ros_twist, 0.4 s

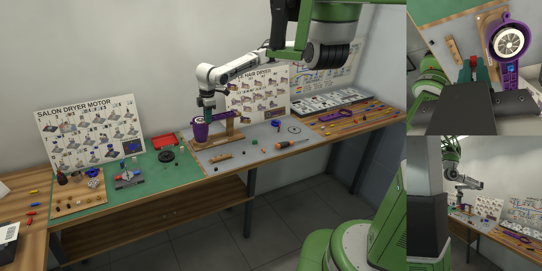R 766 9 185, 0 0 -100, 72 -70 0, 12. Base. Camera 263 938 793, 41 -73 -55, -88 -48 -3

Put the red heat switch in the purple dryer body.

twist: {linear: {x: -0.006, y: -0.198, z: 0.041}, angular: {x: 0.00, y: 0.00, z: 0.18}}
gripper: {position: 0.000}
cmd_vel: {linear: {x: 0.000, y: 0.000}, angular: {z: 0.000}}
